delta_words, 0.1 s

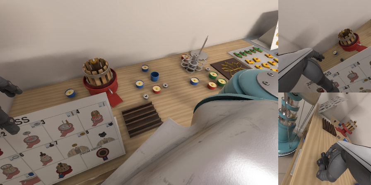R 367 530 296, 0 100 0, -99 0 12, 14, tips 17 26 107, 18 66 108, 6 43 70. L -289 223 131, -1 100 -1, 55 0 -83, 96, tips 15 12 123, 21 -106 124, 4 -106 125. Base. Head -43 52. Camera 1407, 0 78 62, 100 0 0

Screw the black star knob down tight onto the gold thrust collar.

R left 33 up 36 away 11 cw 1 close 14t500506497i501492496m500500498 L right 0 tipaway 0 B500500500 E500500
